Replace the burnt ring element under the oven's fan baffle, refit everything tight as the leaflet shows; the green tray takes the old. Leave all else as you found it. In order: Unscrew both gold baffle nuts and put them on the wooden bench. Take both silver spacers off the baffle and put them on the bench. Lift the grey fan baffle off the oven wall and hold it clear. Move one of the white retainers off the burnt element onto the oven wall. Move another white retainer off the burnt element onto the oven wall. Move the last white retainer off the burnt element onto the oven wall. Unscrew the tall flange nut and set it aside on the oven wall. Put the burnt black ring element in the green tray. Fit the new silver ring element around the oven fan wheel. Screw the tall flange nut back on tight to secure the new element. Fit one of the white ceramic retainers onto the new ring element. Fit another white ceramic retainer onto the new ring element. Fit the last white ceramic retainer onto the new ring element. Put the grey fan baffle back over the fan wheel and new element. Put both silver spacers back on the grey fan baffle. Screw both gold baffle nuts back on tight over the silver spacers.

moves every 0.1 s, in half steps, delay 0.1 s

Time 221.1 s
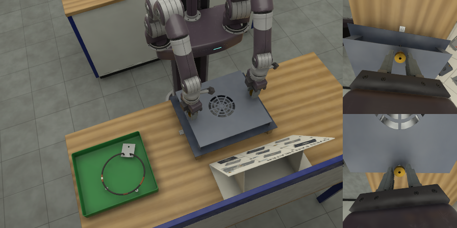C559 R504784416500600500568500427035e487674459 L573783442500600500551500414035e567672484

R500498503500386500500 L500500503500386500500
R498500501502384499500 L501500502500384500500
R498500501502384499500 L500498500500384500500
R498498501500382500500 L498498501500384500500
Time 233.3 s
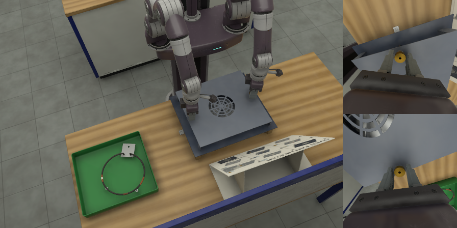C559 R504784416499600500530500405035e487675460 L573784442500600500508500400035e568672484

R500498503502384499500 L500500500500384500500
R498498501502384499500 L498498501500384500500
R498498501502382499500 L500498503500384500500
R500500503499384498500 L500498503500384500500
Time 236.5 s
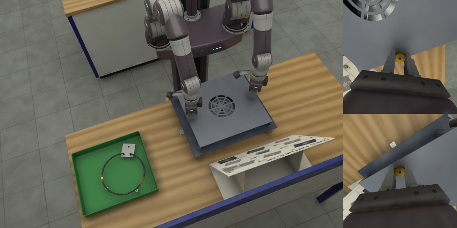C559 R504784416500600500522500597026e487675460 L573784442500600500544500590027e568672483

R500498500498618501500 L500500503500618500500
R500498500498614501500 L500500503500616500500
R500498500498616501500 L498500501500616500500
R498498501497616500500 L498500501500614500500
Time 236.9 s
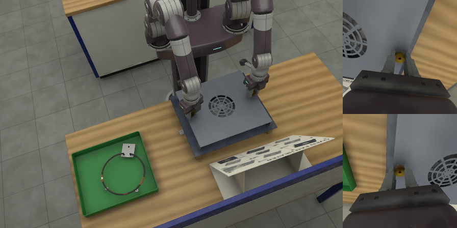C559 R504784416500600500590500543026e487675459 L573784442500600500598500522027e568672483

R500498503497616500500 L498500501500616500500
R500498503500616500500 L498500501500618500500
R500498503500616500500 L498500501500616500500
R501498502500616500500 L498500501500614500500
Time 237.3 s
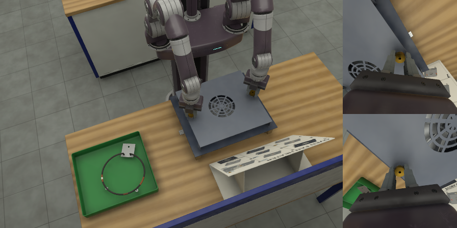C559 R504784416500600500590500457025e487675460 L573784442500600500578500438027e568672483

R501498502498616501500 L498500501501616502500
R500498500498616501500 L498500501501618502500
R500498500500618500500 L498500501500618500500
R500498500500616500500 L498500501500616500500
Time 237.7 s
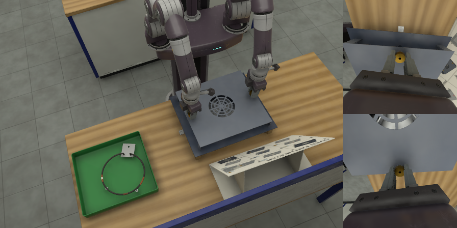C559 R504784416500600500522500403025e487675460 L574784442500600500500500400027e568672483

R500498500498614501500 L497500503500614500500
R500498500498616501500 L497500503500616500500
R501498502498618501500 L497500503500616500500
R501498502498610501500 L497500503500608500500
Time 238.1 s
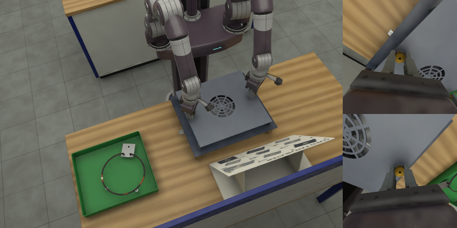C559 R504785416500600500438500421025e487675460 L573784442500600500423500437027e568672483

R500498500500566500500 L498500504500568500500
R500498500500522500500
hold
hold
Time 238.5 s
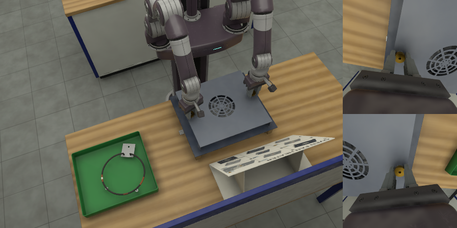C559 R504785416500600500418500443025e487675460 L573784442500600500407500463027e568672483

R498498501500500500500 L498498501500500500500
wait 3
R500498503500450500510 L500498503500450500510
R500498503500400500500 L500500503500400500508
R500498503500384500500 L500500503500384500500
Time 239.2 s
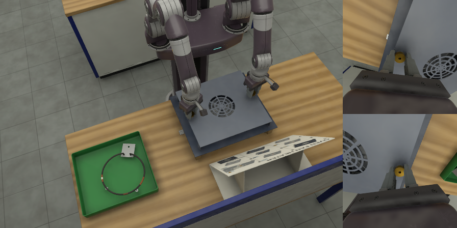C559 R504784416500600500444500417035e487675460 L573784442500600500427500432035e568672483

R500498503500382500500 L498498501500382500500
R498500501502384499500 L498498501500384500500
R498500501502384499500 L500498503500384500500
R498498501502386499500 L500498503500386500500
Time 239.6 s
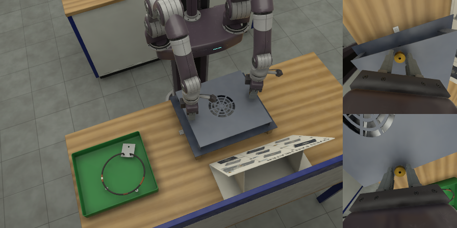C559 R504785416500600500519500402035e487675460 L573784442500600500497500400035e568672483

R500498503500384500500 L498498501500384500500
R500498503500382500500 L498498501500382500500
R500498503502384499500 L500498503500384500500
R500498500502384499500 L500500503500384500500
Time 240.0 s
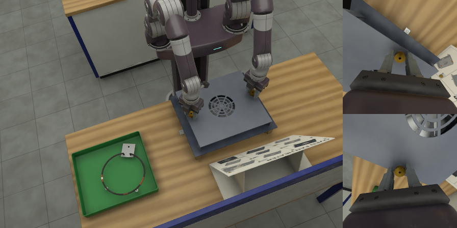C559 R504784416500600500593500463035e487675460 L573784442500600500582500443035e568672483

R500500500502384499500 L498500501500384500500
R500500503500386500500 L498498501500386500500
R500498503500384500500 L498498501500384500500
R498498501502384499500 L500498503500384500500
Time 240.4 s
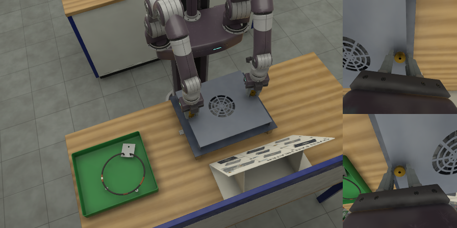C559 R504785416500600500587500549035e487675460 L573784442500600500596500528035e568672483

R498498501502382499500 L500498503500382500500
R498498501499384498500 L500498500500384500500
R500498503499384498500 L500498500500384500500
R500498503500384500500 L500498503500384500500
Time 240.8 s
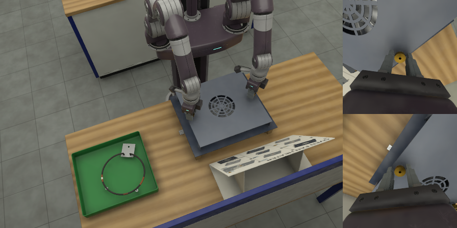C559 R504785416500600500516500599035e487675460 L573784442500600500538500592035e568672483

R500498503500384500500 L500498503500384500500
R498498501500384500500 L500498503499384498500
R498498501500386500500 L498500501499384498500
R500498503502386499500 L498500501500386500500
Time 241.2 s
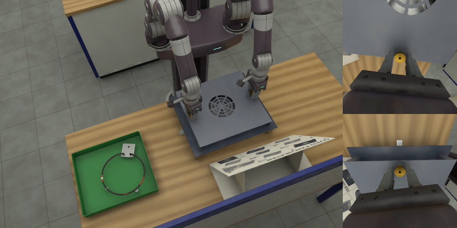C559 R504784416500600500443500582035e487675460 L573784442500600500462500593035e568672483

R500500503502382499500 L498498501500384500500
R500500500499384498500 L500498503500384500500
R498498501499392498500 L500498503499392498500
R500498503500434500500 L500498503499434498500
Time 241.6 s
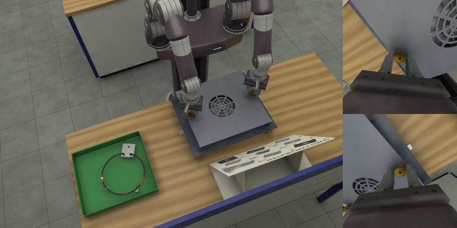C559 R504785416500600500400500498035e487675460 L573784442500600500402500520035e568672483

R500498503500478500500 L498498501500478500500
hold
hold
R498498501500550500465 L500498503500550500466
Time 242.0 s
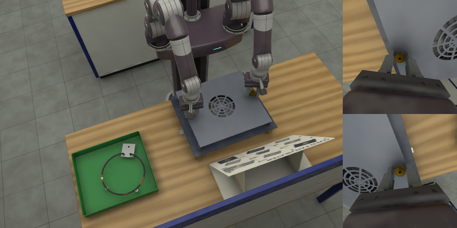C559 R504785416500600500401500488035e487675460 L573784442500600500401500510035e568672483

R498498501500600500500 L500498503500600500500
R500498503500616500500 L498498501500616500500
R500498503498618501500 L498498501500618500500
R500498503498618501500 L498498501498616501500
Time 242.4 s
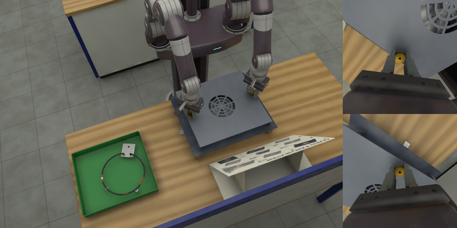C559 R504785416500600500424500565025e487675460 L573784442500600500440500580027e568672483

R500498503500616500500 L498498501498616501500
R501498502500618500500 L498498501500618500500
R501498502500616500500 L498498501500616500500
R501498502498618501500 L498498501500618500500
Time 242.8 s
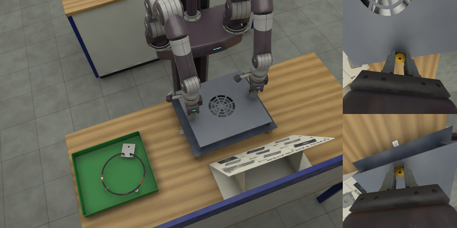C559 R504785416501600500502500600025e487675460 L573784442500600500524500597027e568672483

R501498502500618503500 L498498501500618500500
R501498502500618500500 L498498501500618500500
R501498502500614500500 L498498501500614500500
R501498502500594500500 L498498501500594500500
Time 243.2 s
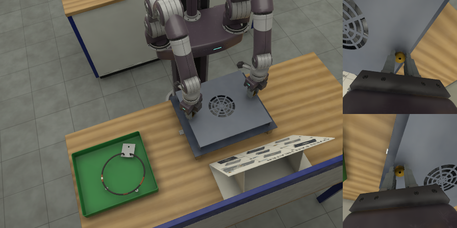C559 R504785416500600500579500561025e487675460 L573784442500600500591500542027e568672483

R500498500498574501500 L498498501501574502500
R498498501498564501500 L498498501501566502500
R498498501498564501500 L498498501500564500500
R498498501498564501500 L498498501498562501500
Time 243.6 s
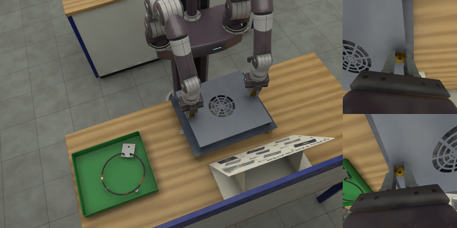C559 R504785416500600500599500511025e487675460 L573784442500600500599500489027e568672483

R498498501498562501500 L498498501498562501500
R498498501498562501500 L498498501500564500500
R498498501498564501500 L500498503500562500500
R498498501500564503500 L500498503500564500500
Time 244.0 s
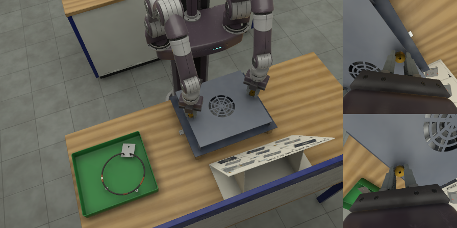C559 R504785416500600500595500469025e487675460 L573784442500600500586500449027e568672483

R498498501500562503500 L498498501500564500500
R498498501498564501500 L498498501500562500500
R498498501498562501500 L498498501500560500500
R498498501500548500500 L498498501500546500500
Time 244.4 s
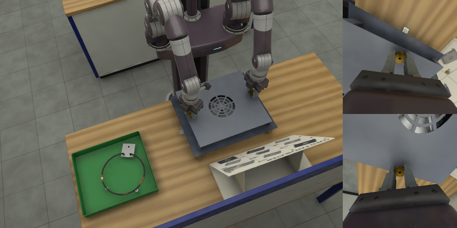C559 R504785416500600500567500426025e487675460 L573784442500600500548500413027e568672483

R498498501500500500500 L498498501500500500500
hold
hold
hold
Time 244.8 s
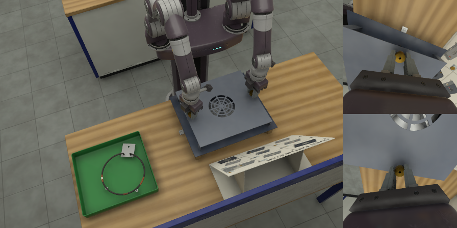C559 R504785416500600500566500425025e487675460 L573784442500600500548500412026e568672483

hold
L500498503500504500500
L500498503500526500500
L500500503500550500500
L500500503500548500500
R500498503500500500500 L500498503500490500500
